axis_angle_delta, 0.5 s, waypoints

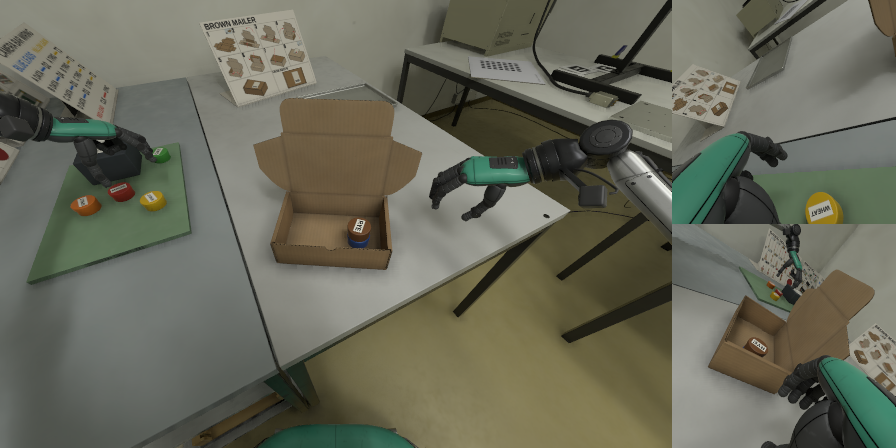R 546 -235 831, 8 24 -97, 32 91 25, 50, tips 15 14 124, 21 79 125, 4 80 125, -13 80 122, -27 82 109. L 658 467 849, 7 -5 -100, -82 56 -8, 87, tips 15 4 124, 24 -98 126, 7 -98 126, -10 -40 66, -21 -39 60. Base. Head 0 34. Camera 194 0 1187, 66 0 -75, 0 -100 0

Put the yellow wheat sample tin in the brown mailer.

right position: 0.0 0.0 0.0; gripper: 5.0; thumb: 0.0 0.1 0.0; index: 0.0 0.0 0.0; middle: 0.0 0.0 0.0; ring: 0.0 0.1 -0.1; little: 0.0 0.0 0.0
left position: 0.1 0.1 -8.5; rotation: 0.82 0.37 0.44 0.1; gripper: 4.7; thumb: 0.0 -2.3 0.0; index: 0.0 2.2 0.0; middle: 0.0 2.2 -0.1; ring: 0.0 -0.1 -0.1; little: 0.0 0.0 0.0
base: 0.0 0.0 0.0
